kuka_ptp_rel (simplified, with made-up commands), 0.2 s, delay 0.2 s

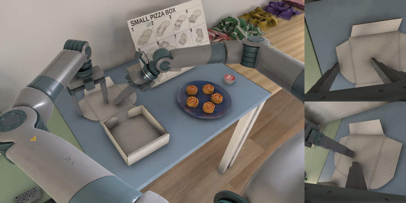R joints 79 23 -89 91 82 -41 59, 697 91 759, 26 67 -69, 23 -74 -63, 0. L joints 87 27 -88 73 88 -89 47, 728 185 757, 0 -2 -100, 3 -100 2, 103. Torso joints 524. Base. Camera 71 332 1421, 59 -39 -71, -54 -84 1

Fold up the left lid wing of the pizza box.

R: PTP_REL {A1 -0.10, A2 -0.04, A3 -0.04, A4 -0.10, A5 -0.04, A6 0.07, A7 -0.06}
R: GRIP(0.2)
L: PTP_REL {A1 -0.41, A2 1.20, A3 2.64, A4 0.07, A5 2.60, A6 1.32, A7 -1.14}
L: GRIP(100.0)
SET_torso({t1 1.2})
